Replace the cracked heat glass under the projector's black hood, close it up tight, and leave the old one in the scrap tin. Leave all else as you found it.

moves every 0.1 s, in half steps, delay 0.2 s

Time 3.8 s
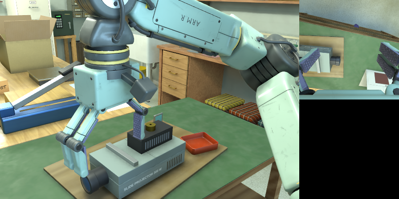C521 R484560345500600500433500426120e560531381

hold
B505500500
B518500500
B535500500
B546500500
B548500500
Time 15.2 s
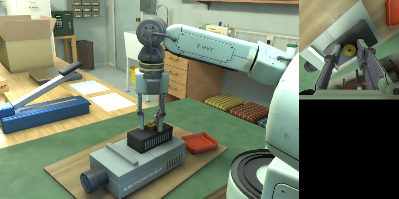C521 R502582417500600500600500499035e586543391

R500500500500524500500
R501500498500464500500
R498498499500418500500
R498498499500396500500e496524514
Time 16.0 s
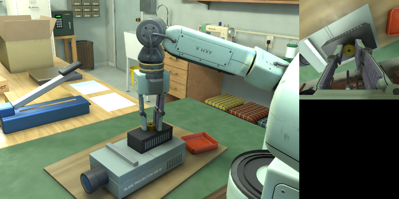C521 R502582417500600500593500536025e585548394

R498498499500392500500e499504502
R498498499500392500500e499502502
R498498499499392502500e502494497
R498498499500392500500e500498500
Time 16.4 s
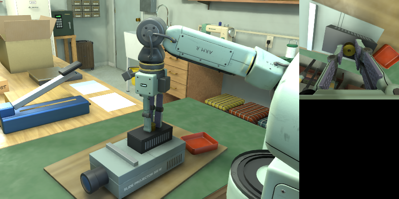C521 R502582417500600500539500592025e585548394

R498498499498392499500e499502502
R498498499498390499500e499504502
R498498499499392502500e499494497
R500498500497392501500e499502502
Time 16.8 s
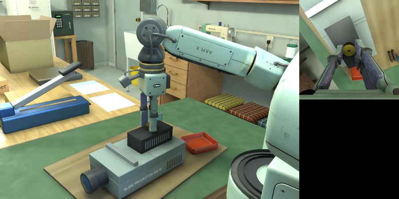C521 R502581417500600500462500592025e585548394

R500498500498392499500e500498500
R500498500500392500500e500500500
R500498500500392500500e498496499
R500498500498394499500e499502502
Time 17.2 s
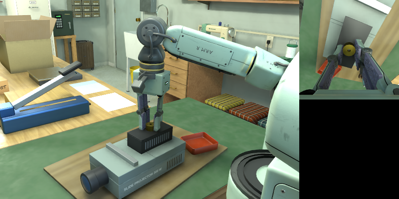C521 R502581417500600500412500547025e585548394

R500498500500394500500e497498501
R500498500500392500500e498504503
R500498500500392500500e497498501
R500498500500392500500
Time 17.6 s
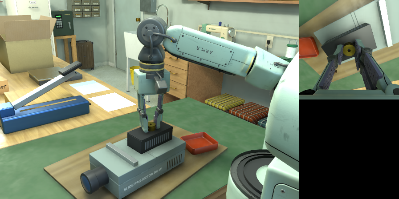C521 R502581417500600500408500461025e585548394

R500498500500398500500
R500498500500436500500e492520512
R500498500500476500500
hold
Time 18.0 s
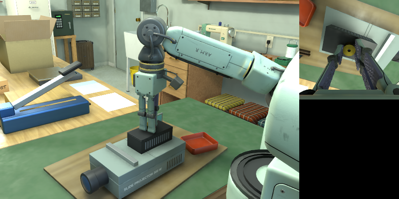C521 R502581417500600500452500412025e584552396

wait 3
R500496500
hold
hold
R500496500500508500510
R500496500500520500500
R501498498500552500500
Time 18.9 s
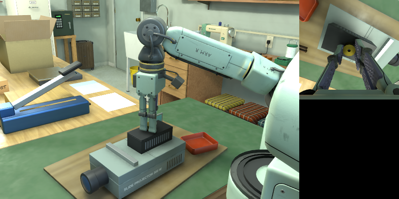C521 R502581417500600500461500408026e584552396

R500502500500586500500
R500502500500602500500e508458477
R500500500500606500500
R503500499500604500500e503480488
